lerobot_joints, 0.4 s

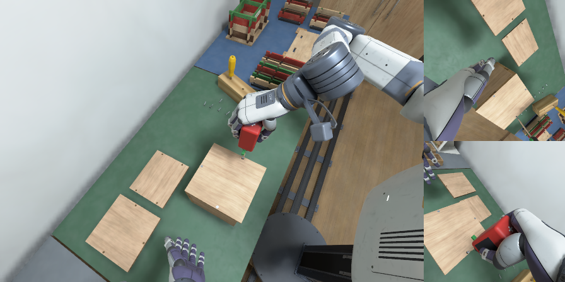R joints 76 41 -59 135 63 -96 60, 428 -83 336, 1 0 -100, 92 40 1, 34, tips 25 23 124, 19 74 125, 4 69 124, -13 66 122, -27 68 110. L joints 34 71 -37 129 88 -60 135, 444 160 268, 15 -95 -26, -28 -29 91, 31, tips 56 -103 74, 27 -145 95, 4 -154 102, -18 -145 97, -40 -123 85. Torso joints 798. Base. Camera 376 175 773, 26 -40 -88, -87 -49 -3
{"right_j1.pos": 76.0, "right_j2.pos": 40.9, "right_j3.pos": -59.3, "right_j4.pos": 135.0, "right_j5.pos": 62.7, "right_j6.pos": -95.9, "right_j7.pos": 60.1, "right_grip.pos": 35, "right_thumb_x.pos": 24.8, "right_thumb_y.pos": 22.6, "right_thumb_z.pos": 123.7, "right_index_x.pos": 19.1, "right_index_y.pos": 74.0, "right_index_z.pos": 125.4, "right_middle_x.pos": 3.8, "right_middle_y.pos": 69.1, "right_middle_z.pos": 124.0, "right_ring_x.pos": -12.5, "right_ring_y.pos": 65.9, "right_ring_z.pos": 121.7, "right_little_x.pos": -27.1, "right_little_y.pos": 67.8, "right_little_z.pos": 109.6, "left_j1.pos": 34.3, "left_j2.pos": 70.7, "left_j3.pos": -37.3, "left_j4.pos": 129.0, "left_j5.pos": 87.7, "left_j6.pos": -59.6, "left_j7.pos": 134.8, "left_grip.pos": 32, "left_thumb_x.pos": 55.8, "left_thumb_y.pos": -103.4, "left_thumb_z.pos": 74.3, "left_index_x.pos": 26.6, "left_index_y.pos": -145.2, "left_index_z.pos": 95.1, "left_middle_x.pos": 4.3, "left_middle_y.pos": -153.5, "left_middle_z.pos": 101.9, "left_ring_x.pos": -17.6, "left_ring_y.pos": -145.1, "left_ring_z.pos": 97.4, "left_little_x.pos": -40.3, "left_little_y.pos": -122.9, "left_little_z.pos": 84.7, "t1.pos": 798.3, "forward.pos": 0.0, "left.pos": 0.0, "turn_left.pos": 0.0}

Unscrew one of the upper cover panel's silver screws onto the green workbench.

{"right_j1.pos": 75.2, "right_j2.pos": 41.2, "right_j3.pos": -59.9, "right_j4.pos": 134.7, "right_j5.pos": 62.4, "right_j6.pos": -95.4, "right_j7.pos": 59.4, "right_grip.pos": 20, "right_thumb_x.pos": 19.9, "right_thumb_y.pos": 62.2, "right_thumb_z.pos": 107.9, "right_index_x.pos": 20.0, "right_index_y.pos": 48.9, "right_index_z.pos": 118.4, "right_middle_x.pos": 4.6, "right_middle_y.pos": 59.4, "right_middle_z.pos": 121.2, "right_ring_x.pos": -12.5, "right_ring_y.pos": 65.8, "right_ring_z.pos": 121.7, "right_little_x.pos": -27.0, "right_little_y.pos": 67.8, "right_little_z.pos": 109.6, "left_j1.pos": 34.6, "left_j2.pos": 70.2, "left_j3.pos": -37.4, "left_j4.pos": 128.6, "left_j5.pos": 87.6, "left_j6.pos": -60.1, "left_j7.pos": 134.8, "left_grip.pos": 32, "left_thumb_x.pos": 56.3, "left_thumb_y.pos": -103.5, "left_thumb_z.pos": 74.6, "left_index_x.pos": 27.0, "left_index_y.pos": -144.8, "left_index_z.pos": 95.8, "left_middle_x.pos": 4.0, "left_middle_y.pos": -152.8, "left_middle_z.pos": 102.6, "left_ring_x.pos": -17.6, "left_ring_y.pos": -145.1, "left_ring_z.pos": 97.5, "left_little_x.pos": -40.4, "left_little_y.pos": -123.5, "left_little_z.pos": 84.2, "t1.pos": 797.6, "forward.pos": 0.0, "left.pos": -0.1, "turn_left.pos": 0.0}
